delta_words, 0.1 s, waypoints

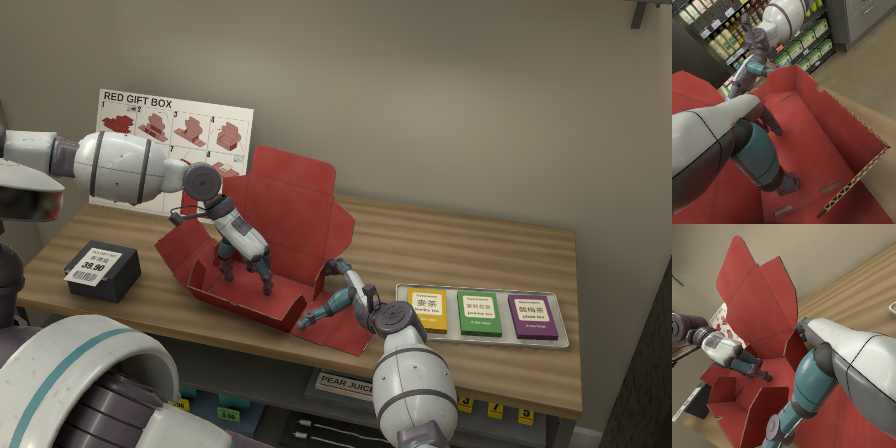R -43 1009 1130, -93 32 19, 21 4 98, 119, tips 21 -45 130, 30 160 130, 6 160 131. L -178 1035 1200, 1 100 0, -89 0 45, 53, tips 21 -8 153, 21 -108 155, 9 -54 93. Base. Camera 1057, 1 59 81, 100 -2 0

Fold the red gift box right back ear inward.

R left 18 down 14 away 2 tipaway 6 cw 10 tipright 2t500500500i500499501m500500501 L left 2 down 22 near 2 tipleft 1 open 2t503499501i501496500m500500500 B500500500
